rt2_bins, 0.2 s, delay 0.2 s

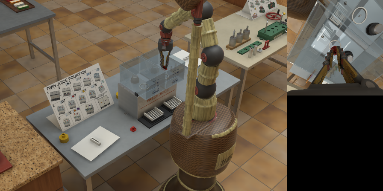R 456 -109 297, 0 0 -100, 76 65 0, 12. Base. Camera -985 1368 1616, 59 -53 -61, -66 -75 1

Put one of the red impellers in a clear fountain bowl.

0 128 128 127 128 128 128 241 128 128 128
